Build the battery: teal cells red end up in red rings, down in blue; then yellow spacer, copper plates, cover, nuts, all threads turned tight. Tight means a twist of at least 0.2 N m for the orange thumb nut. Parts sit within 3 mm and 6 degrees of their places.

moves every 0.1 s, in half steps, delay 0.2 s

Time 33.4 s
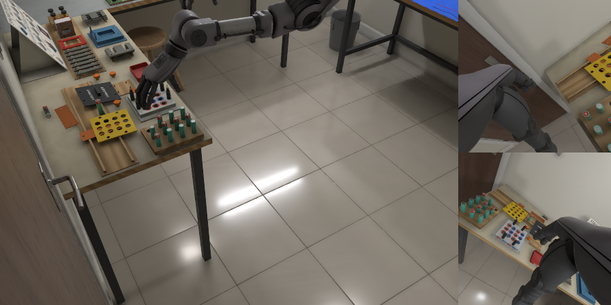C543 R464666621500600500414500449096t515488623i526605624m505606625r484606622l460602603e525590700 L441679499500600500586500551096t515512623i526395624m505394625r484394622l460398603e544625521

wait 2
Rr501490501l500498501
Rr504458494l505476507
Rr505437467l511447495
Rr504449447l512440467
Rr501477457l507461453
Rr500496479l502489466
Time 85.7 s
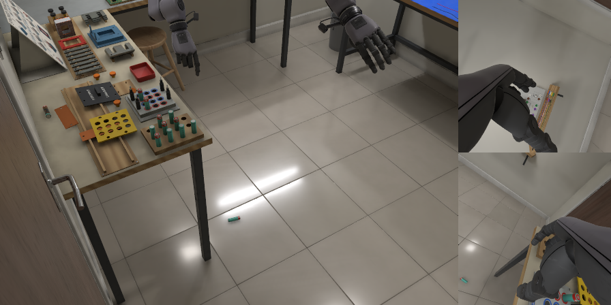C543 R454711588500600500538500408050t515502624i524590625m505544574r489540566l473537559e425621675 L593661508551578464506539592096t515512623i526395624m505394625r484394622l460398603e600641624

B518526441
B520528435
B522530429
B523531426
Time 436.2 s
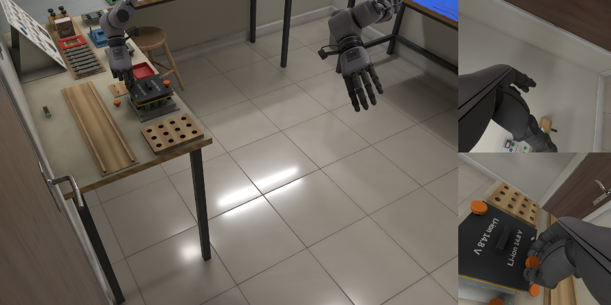C543 R396720577500600502523502403018t515529624i522561626m505562625r488543555l472540551e428625651 L579666471540578451531539587096t515512623i526395624m505394625r484394622l460398603e617646582

R501502502498574501500
R500502500498574501500
R500502500498574501500
R501502502500578503500
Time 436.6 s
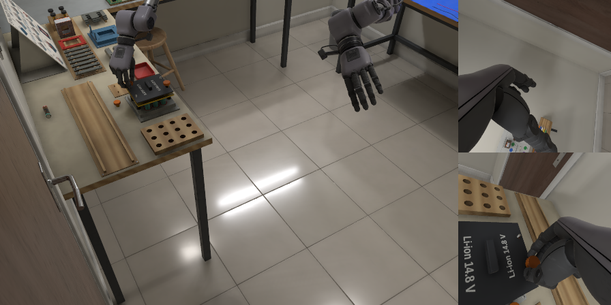C543 R396720576501600501462501407018t515529624i522561626m505562625r488543555l472540551e442632659 L579666472540578451531539587096t515512623i526395624m505394625r484394622l460398603e617646582

R500502500500582503500
R500502500501590502500
R500502500501600502500
R500502500501608502500
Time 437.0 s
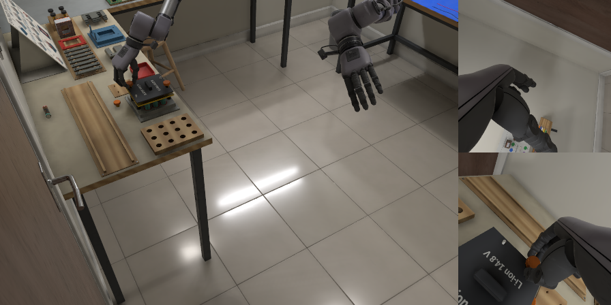C543 R396720576500600500421500439018t515529624i522561626m505563625r488543555l472540551e451637657 L579666472540578451531539587096t515512623i526395624m505394625r484394622l460398603e617646582

R500502500501610502500
R500502500501610502500
R500502500500612500500
R500502503500608500500
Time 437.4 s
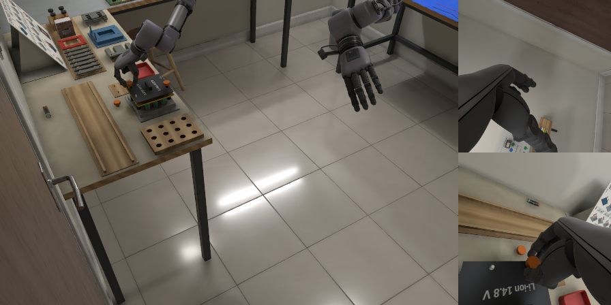C543 R395720576500600500401500514018t515529624i522561625m505562625r488543555l472540551e460646643 L579666472540578451531539587096t515512623i526395624m505394625r484394622l460398603e617646582

R501502502502608499500
R501502502502608499500
R501502502502612499500
R501502502502602499500
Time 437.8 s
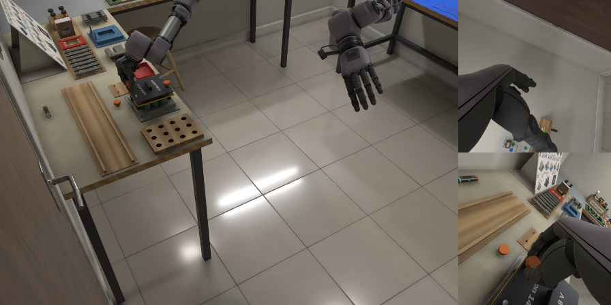C543 R395720577500600499451501587018t515529624i522561625m505562625r488543555l472540551e456648617 L579666472540578451531539587096t515512623i526395624m505394625r484394622l460398603e617646582

R501502502502582499500
R503500500502556499500
R502500499502530499500
hold
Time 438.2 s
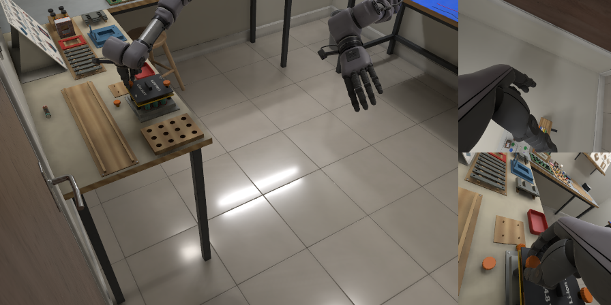C543 R395720577499600500510500600018t515529624i522561625m505562625r488543555l472540551e447643605 L579666472540578451531539587096t515512623i526395624m505394625r484394622l460398603e617646582

hold
R502502499500498500500t503515496i499490497m500492497
R502502499500490500500t501506499i500496499m500497499
R502500499499472498500t500499500i500501500m500501500
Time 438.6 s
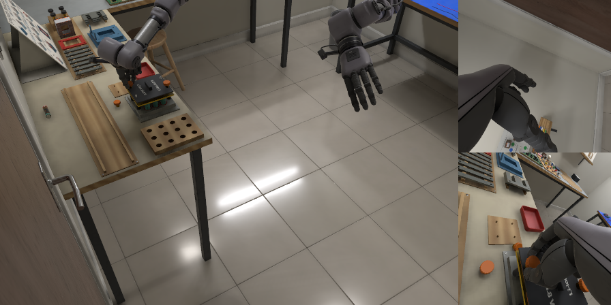C543 R395720577500600500513500599018t515529624i522561625m505562625r488543555l472540551e446643604 L579666472540578451531539587096t515512623i526395624m505394625r484394622l460398603e617646582

R502502499499452498500
R502502499500424500500m500501500
R502502499500400500500t499499500i500500499m500501500
R503500500498394501500t499498500i500501500m500502500
